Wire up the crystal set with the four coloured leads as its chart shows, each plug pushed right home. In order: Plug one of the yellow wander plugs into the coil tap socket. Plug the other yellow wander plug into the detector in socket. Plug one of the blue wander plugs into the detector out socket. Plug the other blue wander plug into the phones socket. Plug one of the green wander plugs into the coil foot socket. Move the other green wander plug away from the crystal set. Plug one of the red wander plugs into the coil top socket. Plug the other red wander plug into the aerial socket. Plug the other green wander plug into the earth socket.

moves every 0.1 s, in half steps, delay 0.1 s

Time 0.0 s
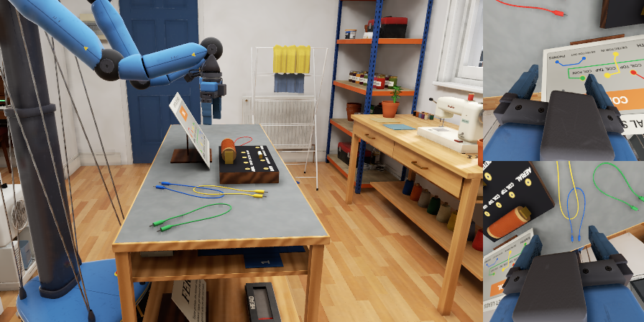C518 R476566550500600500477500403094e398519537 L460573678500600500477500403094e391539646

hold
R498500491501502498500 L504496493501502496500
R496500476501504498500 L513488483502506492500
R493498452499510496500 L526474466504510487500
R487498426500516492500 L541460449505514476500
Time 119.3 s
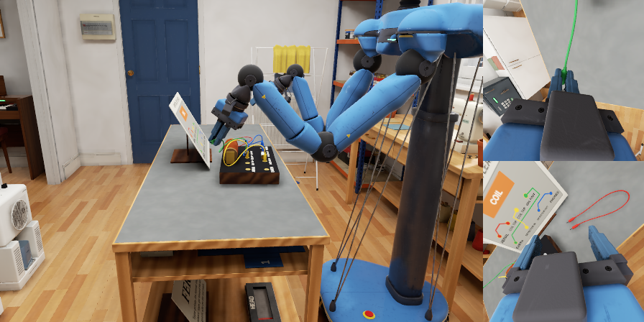C518 R517571672428566521550528582094e597602648 L479583520458590512578543455011e566579522

L502604486478534469500
L500604492481530470500
L497604495484524469500
L497602495486516467500
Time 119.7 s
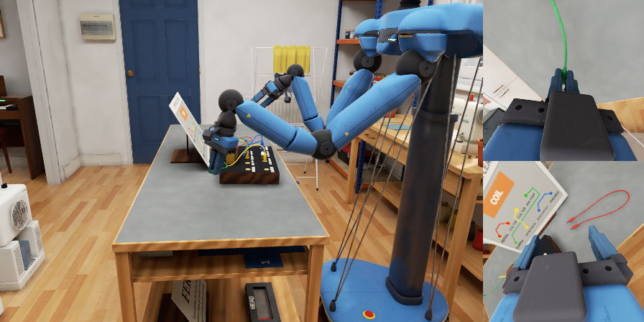C518 R518571672428566521550528582094e597602648 L479607518484599505572515432011e563576523

L499588496491508473500
L501574498495502480500
L501552498496500491500
L500530500
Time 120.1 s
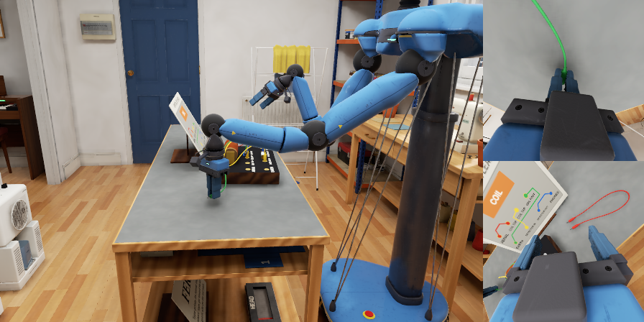C518 R517571672428566521550528582094e597602648 L479624517500600500571500429011e558570524

L500516500500500500500
L500508500500500500521
hold
hold
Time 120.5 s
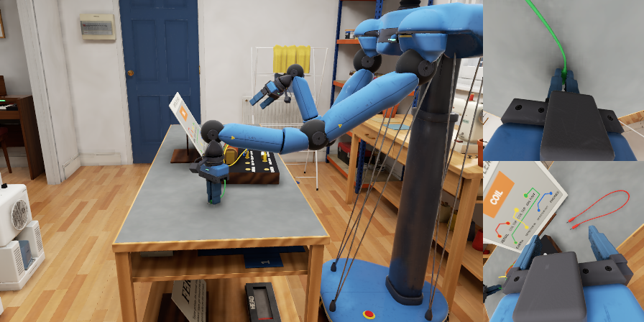C518 R518571672428566521550528582094e597602648 L479626517500600500571500429011e558570524

hold
hold
hold
hold
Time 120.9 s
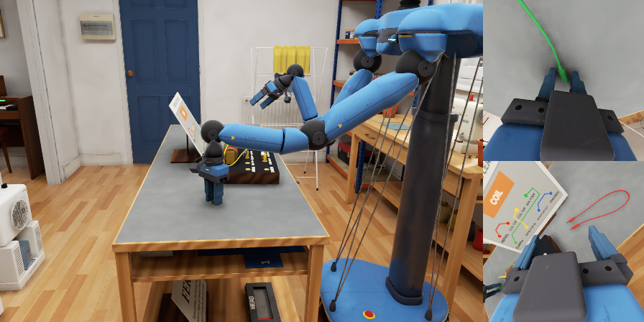C518 R518571672428566521550528582094e597602648 L479626517500600500571500429032e558570524

hold
hold
hold
R494508500490502497500 L500484500
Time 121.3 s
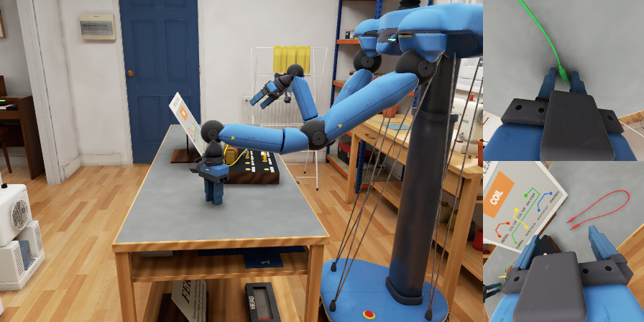C518 R518571672428566521550528582094e597602648 L479626517500600500571500429032e558570524

R485520502479506494460 L501466496
R473536507463510490460 L513452485498496508500
R466548509450514484460 L529446471495492517500
R468550510445516481500 L548454461494490521500
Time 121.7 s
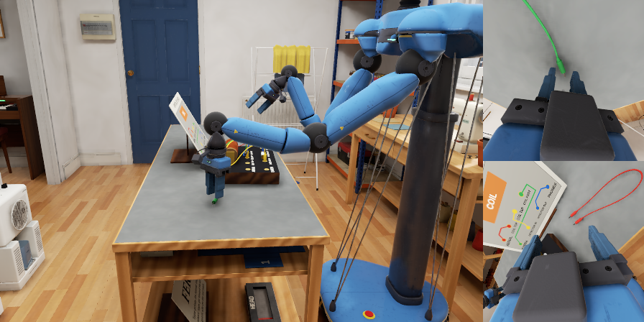C518 R512579673435576507559544568091e593600653 L482616514493600498572504431032e563576523

R471548508445516481460 L562464455493488525500
R471546508446518479460 L571468453495488526500
R470546510444518476469 L576470451495488526500
R470546510445518472500 L574470450494488528500
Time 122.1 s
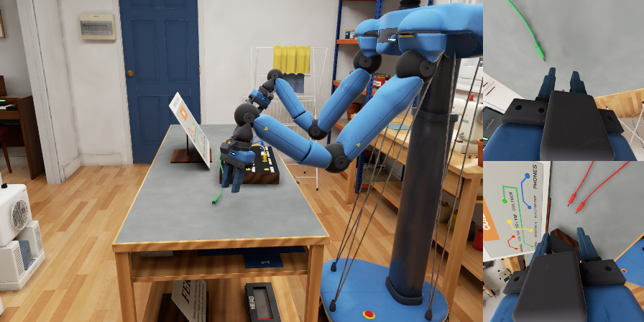C518 R506588675446582484572555541044e590597658 L494609505476597494576514437032e575588521

R470546510446520469500 L575470452495488526500
R471546508447520467500 L568474457496488522500
R475544510450520463500 L558478464497490520500
R479540509451522459500 L542484474496494513500
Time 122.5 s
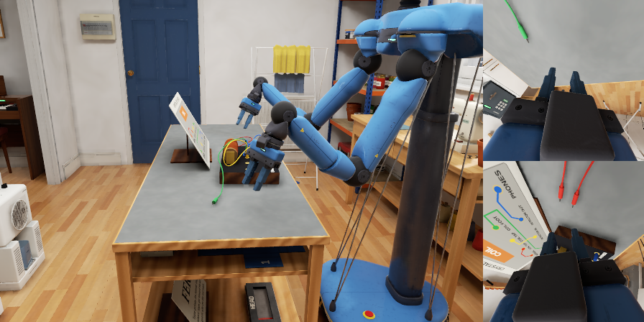C518 R499600677464581453591542503032e581588668 L511602495457589487577529443032e595600519

R482536505452522457500 L527490485498496508500
R489534503458520457500 L512494493
R495530503464518459500 L504498499
R499530502475512472500
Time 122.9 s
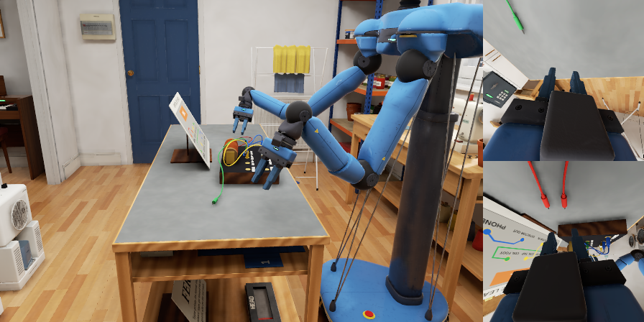C518 R496607678478572434597512481032e576581674 L514601493454588486577531444032e599602519

R500530500487506486500
R501522498
R500510500
hold
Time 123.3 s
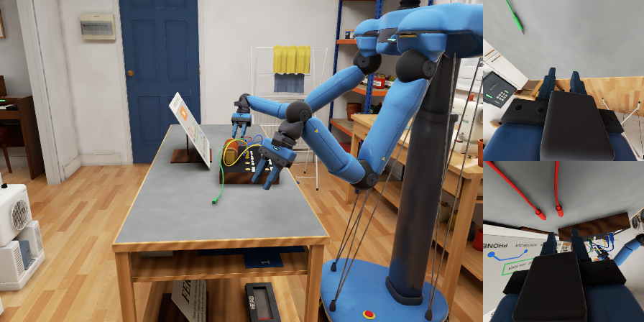C518 R496612678482567428597500476032e573576677 L515601493455588485577531444032e599602519

R500502500
hold
hold
hold
R502512501
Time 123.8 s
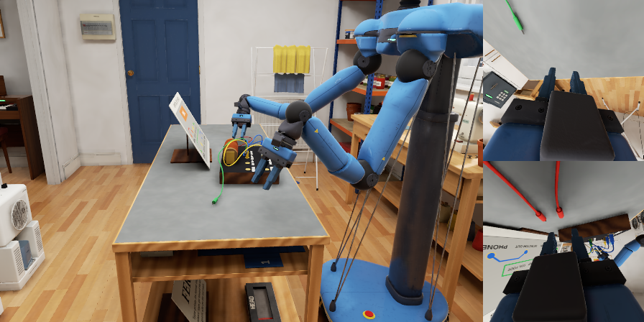C518 R496613678482567428597500477032e573576677 L514601493455588486577531444032e599602519

R502528501
R499542502
R499546502
R500536500
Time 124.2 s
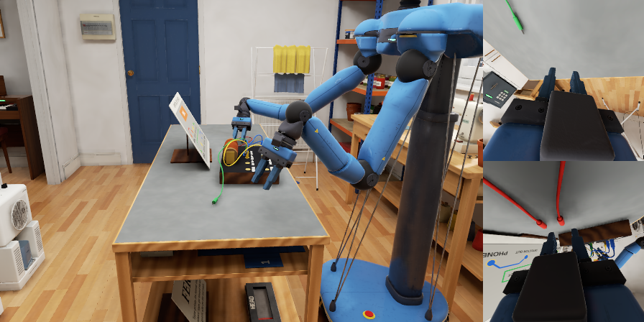C518 R496620678482567428597500477032e573576677 L515601493455588486577531444032e599602519

R500522500500500500500
R500510500
hold
hold
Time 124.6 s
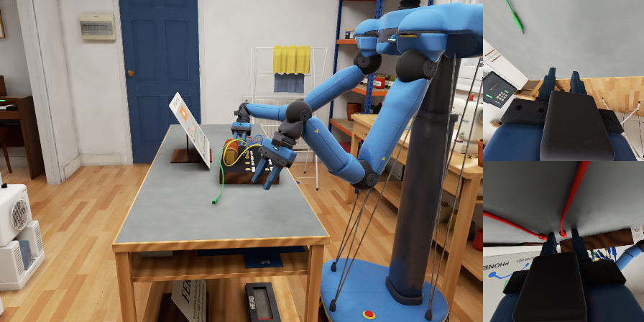C518 R496624678483567428597500477032e572575677 L515601493454588486577531444032e599602519

R500504500500500500469
hold
hold
hold
hold
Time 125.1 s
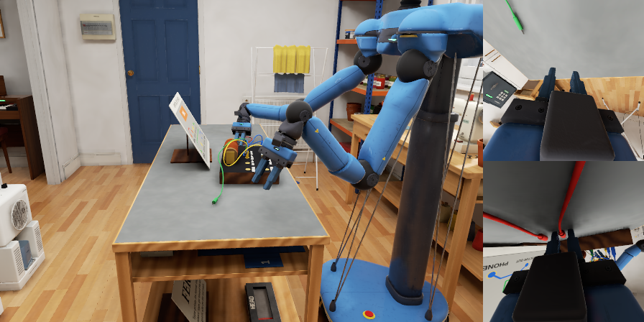C518 R496624678483567427597500477011e572575677 L515601493454588486577531444032e599602519

hold
hold
hold
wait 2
R498486499
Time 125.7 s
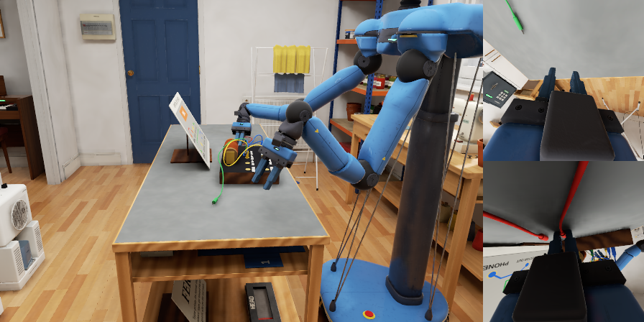C518 R496624679483567427597500477011e572575677 L515601493454588486577531444032e599602519

R499466498
R495438495507498506500
R491420487512496516500
R487416472524492525500
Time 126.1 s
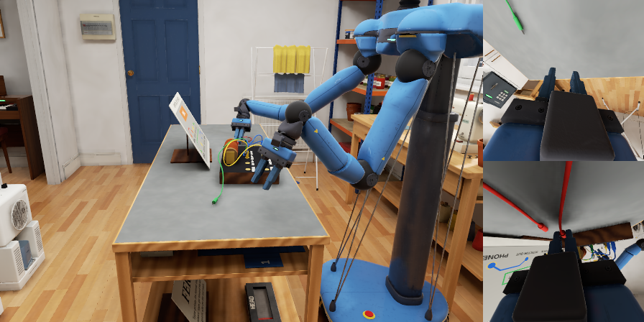C518 R495614678481569430597505478011e574578675 L514601493455588485577531444032e599602519

R486422454533490532500
R487430440537492531500
R492438431538494527500
R498444427535498522500
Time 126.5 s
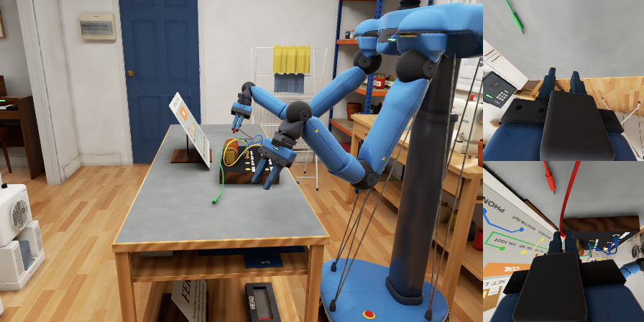C518 R492598667468579448594531488011e576586664 L514601493455588485577531444032e599602519

R502446424534502520500
R502448419531506517500
R500450419529508516500
R500452417526510518500
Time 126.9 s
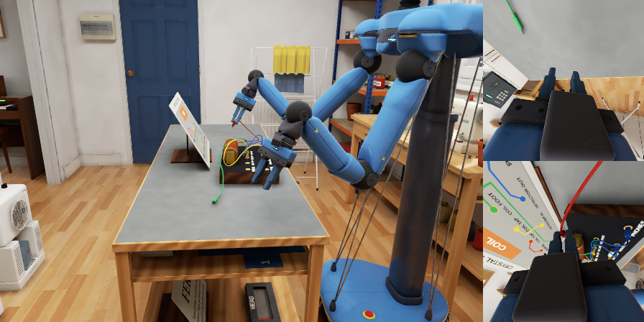C518 R492587652456584468589545495011e577589654 L515601493455588485577531444032e599602519

R505456414524512517500
R510460413525512515500
R513464410525512515500
R517474409525510513500
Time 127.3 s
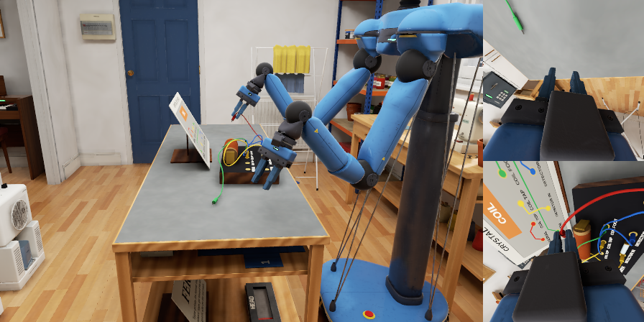C518 R493577633444582489583556498011e577591639 L514601493455588485577531444032e599602519

R523484409526506509500
R528496408530502504500
R533508410533496501500
R539520413538488496500
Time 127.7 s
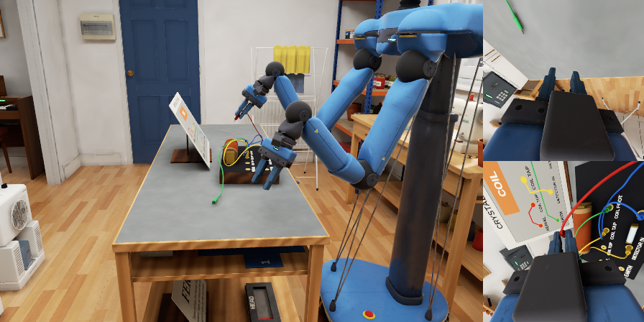C518 R498574610438578511578561509011e582592618 L514601493455588485577531444032e599602519

R541530418544478491500
R542540424550468485500
R540548432553460480500
R534552443552452477500
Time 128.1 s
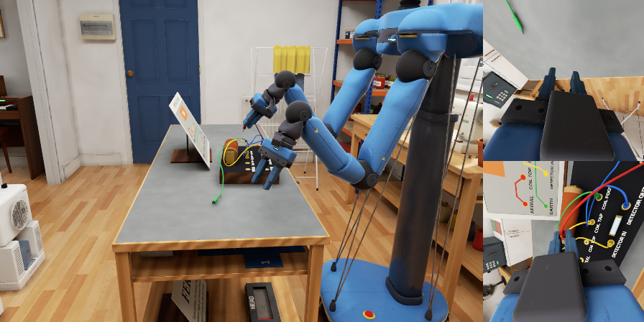C518 R507581592441576527578545544011e590593608 L515601493455588485577531444032e599602519

R528552452552448477500
R516548463547448480500
R506544472538452482500
R493546490522470489500
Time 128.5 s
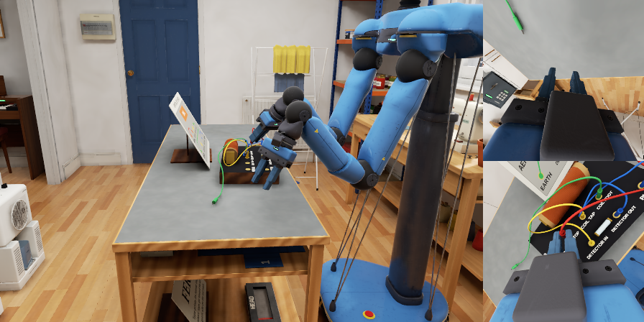C518 R512591583442574533561513578011e595595606 L515601493455588486577531444032e599602519

R482548505
R480542511
R485532508
R493518504
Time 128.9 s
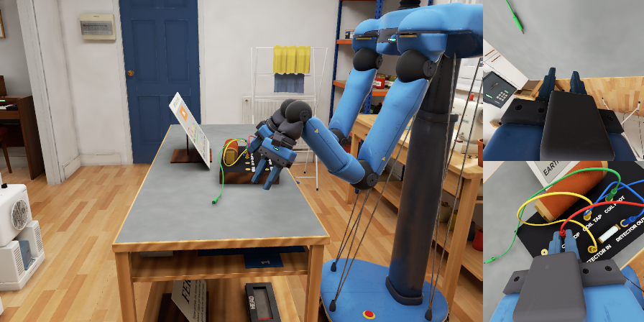C518 R508602583441574532550502586011e597597609 L514601493455588486577531444032e599602519

R498508501
hold
hold
hold
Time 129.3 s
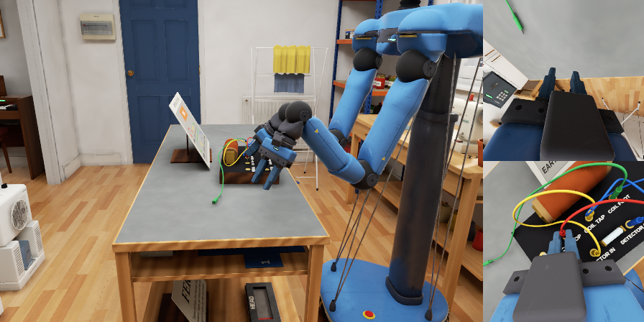C518 R508604584441574532550503586011e597598610 L514601493455588486577531444032e599602519

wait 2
R501504502502500499500
R501510502
R501512502
R500512500
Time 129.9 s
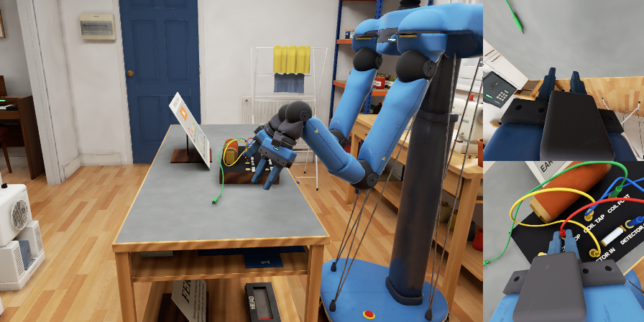C518 R508606584442574533550501586011e598598610 L514601493455588486577531444032e599602519

R500512500
R500510500
hold
hold
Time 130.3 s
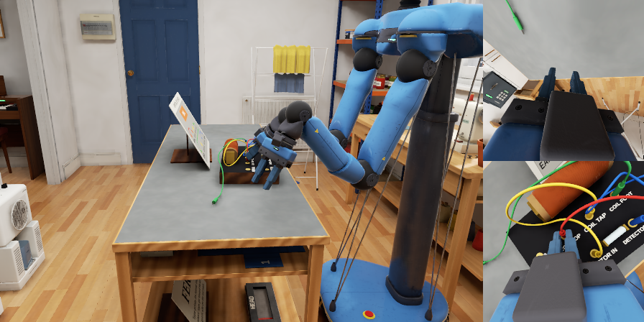C518 R508608584441574533550502586011e598598611 L515601493454588486577531444032e599602519

R500504500
hold
hold
R500512500
R502518501
